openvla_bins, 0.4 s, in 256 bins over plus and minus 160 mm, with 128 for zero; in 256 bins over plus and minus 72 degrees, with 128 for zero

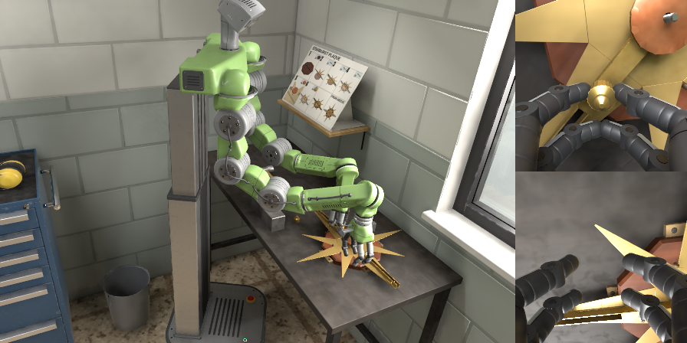R 335 293 1463, -5 87 48, -35 -47 81, 38, tips 19 -27 146, 18 27 147, -18 27 146, -18 -27 146. L 318 215 1693, -4 88 48, -45 41 -79, 17, tips 19 17 145, 18 -16 146, -18 -5 141, -18 5 141. Base. Camera 1864, 5 -88 -48

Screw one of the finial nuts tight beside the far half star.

128 128 128 128 128 128 77 128 128 128 128 128 128 128 128 128 128 128 128 135 125 133 125 185 159 3 128 128 128 128 127 129 128 128 128 128 128 128 128 128 128
